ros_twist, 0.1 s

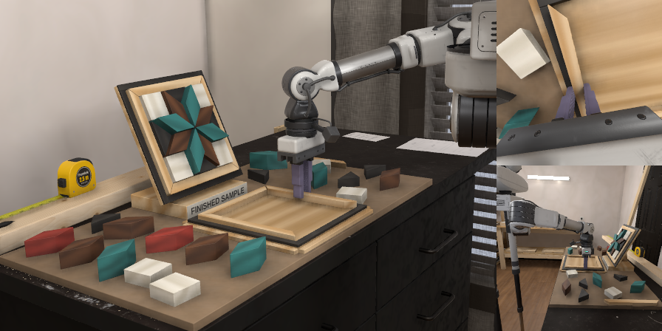R 640 -82 43, 0 0 -100, 1 100 0, 18. Base. Camera -95 1076 460, 58 -77 -25, -80 -59 -4

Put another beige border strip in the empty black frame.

twist: {linear: {x: 0.000, y: 0.000, z: 0.000}, angular: {x: 0.00, y: 0.00, z: 0.00}}
gripper: {position: 0.033}
cmd_vel: {linear: {x: 0.000, y: 0.000}, angular: {z: 0.00}}
